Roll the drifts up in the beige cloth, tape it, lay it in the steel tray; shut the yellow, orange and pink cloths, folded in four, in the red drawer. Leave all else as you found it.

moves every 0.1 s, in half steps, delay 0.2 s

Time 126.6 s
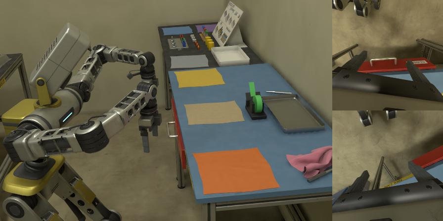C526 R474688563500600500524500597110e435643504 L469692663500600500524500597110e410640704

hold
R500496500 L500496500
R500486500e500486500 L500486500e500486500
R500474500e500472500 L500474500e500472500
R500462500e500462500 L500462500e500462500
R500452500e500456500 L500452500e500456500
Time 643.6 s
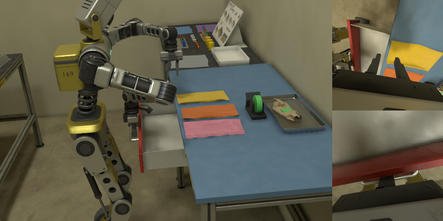C526 R448731653500600500507500400000e489652599 L498678713501599486600500508039e448627773

R494500501
R488500499
R482500500
R480500500
R479500499
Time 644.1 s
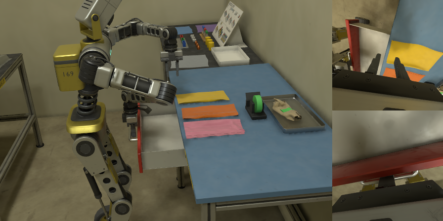C526 R446731653500600500507500400000e489653600 L498678713501599486600500508039e448627773

R479500499
R479500499
R479500499
R482500500
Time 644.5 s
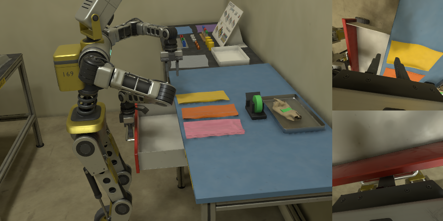C526 R443731653500600500507500400000e488655601 L498678713501599486600500508039e448627774

R487500500
hold
hold
hold
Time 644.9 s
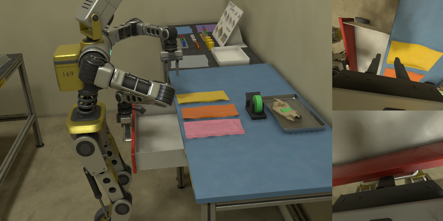C526 R440731653500600500507500400000e488656602 L498678713501599486600500508039e448627773

R503480501 L499498503500502500500
R507460501 L500498504
R508440503 L502498504
R505428502 L504500503
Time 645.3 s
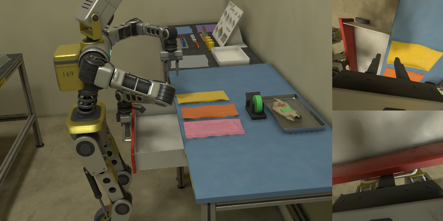C526 R441726653500600500507500400000e489653602 L498678714501599486600500507039e448627774

R504422503 L504502503
R506424504500502500510 L505502502
R523436511501512502507 L512504503
R542448518502524504500 L520506506
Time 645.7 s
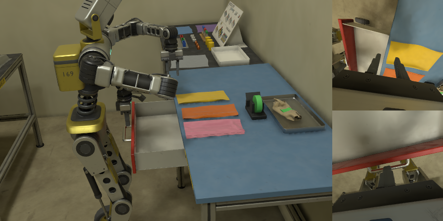C526 R441712653500600500507500400000e491647602 L498678714501599486600500507039e448627774

R558458524504532505500 L527508505
R563460526504534505508 L528508507502502499500
R564462528504534505500 L528508507
R564462528504534505504 L528508507
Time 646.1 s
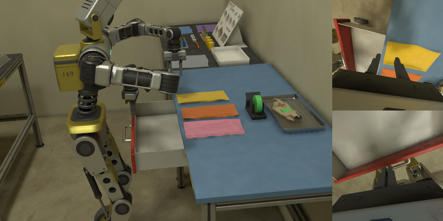C526 R453700658497600503486503401012e493639596 L504679715501599486600500507039e450627772

R564462528504536505500 L529508506
R564462528504536503504 L529506506503498501500
R564464528504534503500 L529506506
R566466527504534505503 L529508506502500499500
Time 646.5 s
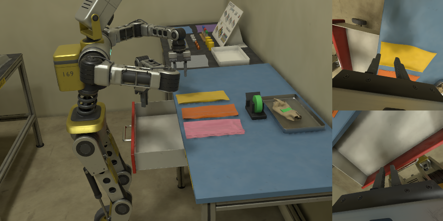C526 R466692664495600507460504408020e494635593 L510681717501599487600500507039e454628770

R567480530504536505500 L527510505
R570494531504536505503 L526512503502500499500
R571502533504534505500 L525514502
R572502535504534505503 L525516502503500501500
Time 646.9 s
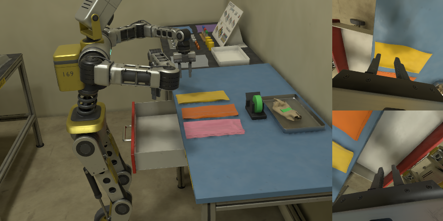C526 R481687670494599511438505422026e494633593 L516683718501599488600500507039e457629767

R572502535504534503500e501498522 L525514502
R572502535504534503503e501496526 L524514504504500498500
R572502535504536503500e500500529 L523514502504500498500
R572502535504536505503e499502531 L525514502
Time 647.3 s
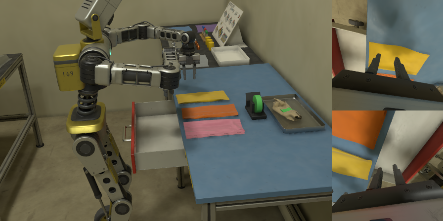C526 R496688678494599515420504440032e494634598 L521686718501600490600500507039e461630764

R572502535504534505500 L527512501503500501500
R572502535505534502503 L526512503
R571502533505534502500 L525514502502500499500
R572508531504534503500 L523516502502500499500
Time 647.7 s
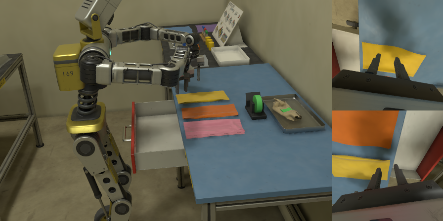C526 R512688685495598520407503463038e494634605 L527689719500600492600501507039e465631760

R567524526504528503500 L521526501
R562538520504522503500 L517536499502500499500
R555544514503518501500 L514538498504500498500
R550540512502514499500 L513532499
